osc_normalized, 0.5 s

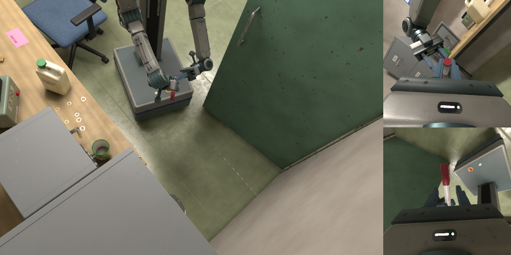R 438 -73 750, -13 49 -86, -60 -73 -33, 44. L 392 -37 756, 25 -96 14, -54 -26 -80, 16. Camera 1104 -472 2057, -30 28 -91, 38 91 16

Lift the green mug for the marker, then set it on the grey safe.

[0.188, -0.504, 0.054, -0.339, -0.308, -0.104, -0.52, 0.177, 0.016, 0.155, 0.039, 0.182, -0.028, 0.82]
